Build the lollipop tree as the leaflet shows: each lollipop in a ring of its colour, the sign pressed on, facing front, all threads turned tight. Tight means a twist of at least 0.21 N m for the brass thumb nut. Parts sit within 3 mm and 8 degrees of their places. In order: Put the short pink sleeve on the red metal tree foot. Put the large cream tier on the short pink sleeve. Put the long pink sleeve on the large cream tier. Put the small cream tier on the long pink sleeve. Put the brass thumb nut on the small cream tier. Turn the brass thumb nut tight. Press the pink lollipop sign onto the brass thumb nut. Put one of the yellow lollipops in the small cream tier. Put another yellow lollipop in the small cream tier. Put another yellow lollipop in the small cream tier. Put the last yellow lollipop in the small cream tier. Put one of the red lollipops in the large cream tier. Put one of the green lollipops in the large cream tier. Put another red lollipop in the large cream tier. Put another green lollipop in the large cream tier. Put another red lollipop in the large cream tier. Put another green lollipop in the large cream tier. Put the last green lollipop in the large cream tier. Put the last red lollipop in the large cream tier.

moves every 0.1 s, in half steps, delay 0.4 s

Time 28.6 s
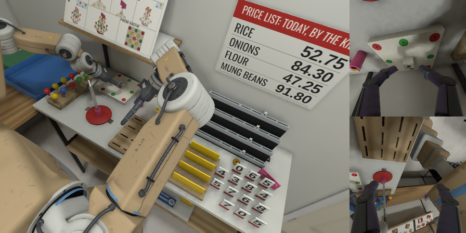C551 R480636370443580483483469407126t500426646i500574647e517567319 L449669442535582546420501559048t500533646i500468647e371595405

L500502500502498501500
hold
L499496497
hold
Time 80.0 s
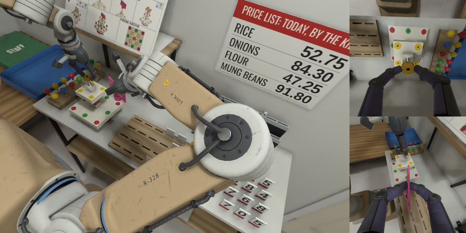C551 R469611372453572552574500567000t500493645i500508646e530551286 L434628402507599515410500543024t500521646i500481646e375546388

L497508496
L496508498
L496508498
L496508498
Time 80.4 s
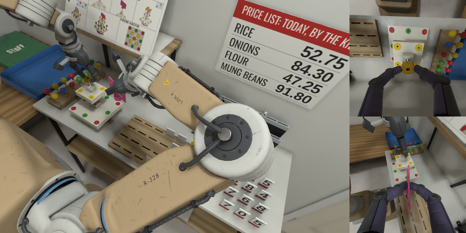C551 R470611372453572552574500567000t500493645i500508646e530551286 L434630402507599515410500543024t500521646i500480646e375547389

L496506498
L496504498
L496502498
hold
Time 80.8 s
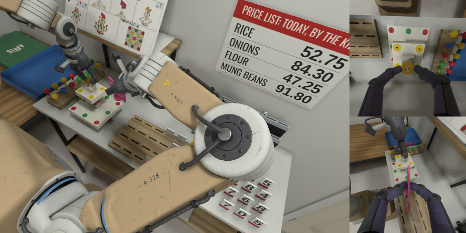C551 R470611372453572552574500567000t500493645i500508646e530551286 L434632402507599515410500543024t500521646i500480646e376548390

hold
hold
L496498498499498502500t500493498i500509497
L496498498496498503500t500500499i500501500
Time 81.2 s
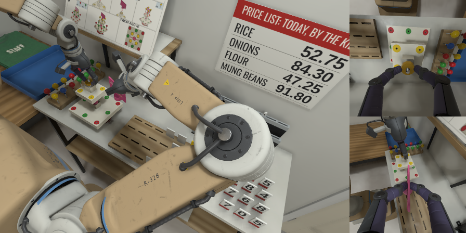C551 R470611372453572552574500567000t500493645i500508646e530551286 L434634402507599515410500543024t500521646i500480646e376549391

L496498498489500504500t500502500i500498500
L496498498484500506500t500504500i500497500
L497498501481500507500t500504500i500497499
L499496502481500507500t500502500i500498500
